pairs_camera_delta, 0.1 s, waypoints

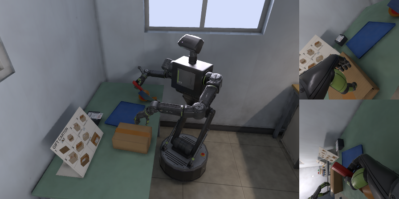R -117 -137 1968, 2 48 -88, -78 55 28, 16, tips 15 32 123, 17 63 125, 3 63 125, -12 63 121, -29 60 109. L -52 177 1549, 1 83 56, 88 26 -39, 50, tips 15 -14 124, 21 -79 126, 4 -79 125, -12 -80 122, -27 -82 110. Base. Camera 1177, -1 -82 -57

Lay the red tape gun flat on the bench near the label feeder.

R: position x=-16 y=+6 z=-23 rotation rx=+4.2 ry=-7.5 rz=-3.8 grip=-14 thumb thumb_x=+6 thumb_y=+40 thumb_z=-22 index index_x=+2 index_y=-28 index_z=-13 middle middle_x=+1 middle_y=-14 middle_z=-7 ring ring_x=+0 ring_y=-5 ring_z=-2 little little_x=+2 little_y=-2 little_z=+0 | L: position x=+0 y=+0 z=+0 rotation rx=+0.3 ry=+0.1 rz=+0.4 grip=+1 thumb thumb_x=+0 thumb_y=+0 thumb_z=+0 index index_x=+1 index_y=-1 index_z=+0 middle middle_x=+0 middle_y=+0 middle_z=+1 ring ring_x=+0 ring_y=+0 ring_z=+0 little little_x=+0 little_y=-1 little_z=+0 | base forward=+0 left=+0 turn_left=+0.0
